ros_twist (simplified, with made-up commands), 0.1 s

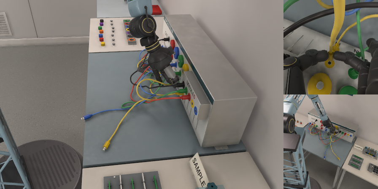R 628 -394 953, 32 -43 -84, 29 89 -34, 9, tips 0 -17 158, 30 94 177, 0 15 161, -30 94 177. Camera 34 -1026 1566, 44 65 -62, 84 -54 3

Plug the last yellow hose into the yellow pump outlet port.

twist: {linear: {x: 0.042, y: -0.010, z: 0.000}, angular: {x: 0.00, y: 0.00, z: 0.00}}
gripper: {position: 0.000}
thumb: {thumb_x: 0.000, thumb_y: 0.020, thumb_z: 0.000}
index: {index_x: 0.000, index_y: 0.000, index_z: 0.000}
middle: {middle_x: 0.000, middle_y: -0.030, middle_z: -0.010}
ring: {ring_x: 0.000, ring_y: 0.000, ring_z: 0.000}
